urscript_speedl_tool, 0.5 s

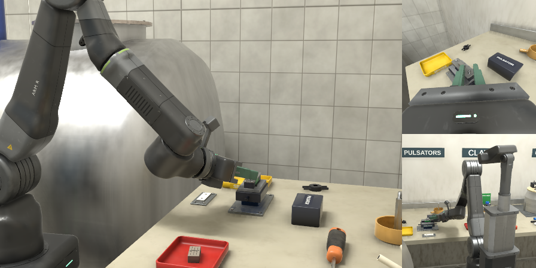R 107 282 1044, 78 32 54, 57 0 -82, 20. Camera 367, 0 18 98, 100 0 0

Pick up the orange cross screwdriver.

speedl(in_tool([0.053, 0.061, -0.014, 0.29, -0.05, -1.11]), a=5)
rq_move(209)
